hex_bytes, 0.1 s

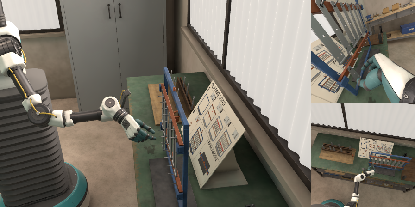R -36 769 1092, 83 55 7, 10 -1 -100, 17, tips 16 24 124, 15 69 126, 6 43 69, -10 41 61, -22 40 56. Base. Camera 1681, -2 49 87, 100 3 0

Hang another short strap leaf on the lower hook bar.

8017087DE8027E5808D348008008008008008008008008008008008007FF80080D800800800
